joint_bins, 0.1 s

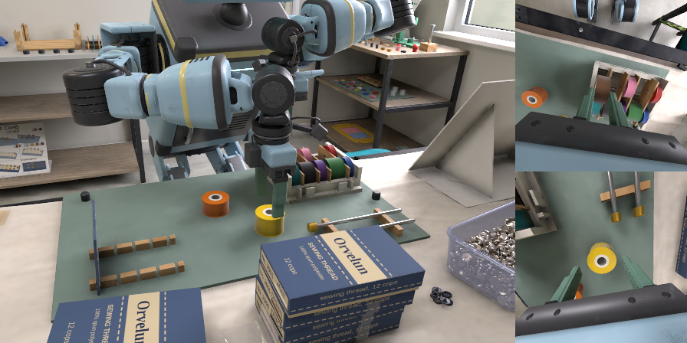R joints 127 28 -86 87 -89 95 -22, 579 -137 70, 0 0 -100, 99 -16 0, 74. L joints 149 13 -97 110 111 -82 85, 400 -8 125, 0 1 -100, 16 99 1, 25. Torso joints 265. Base. Camera 1150 -496 454, -78 45 -44, 49 87 2

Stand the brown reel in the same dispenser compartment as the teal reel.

124 128 126 127 125 124 127 171 126 128 126 129 125 130 129 43 128 128 128 128
